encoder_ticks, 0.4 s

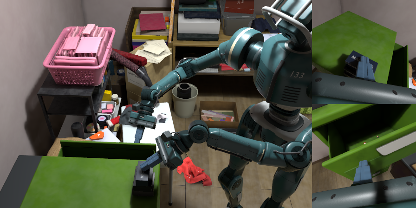R joints 14 50 -14 97 -110 46 -23, 556 -320 972, 70 41 -59, 51 -86 1, 0. L joints 75 1 -64 62 -145 54 33, 694 -89 1145, 75 -38 -54, -45 -89 0, 0. Torso joints 486. Camera 1089 447 1973, -49 -58 -65, -76 65 -2
2209,2618,1886,3148,794,2571,1790,0,2903,2057,1323,2750,403,2663,2428,0,486

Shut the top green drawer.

2279,2565,1840,3110,742,2589,1814,0,2902,2055,1322,2740,408,2663,2423,0,486
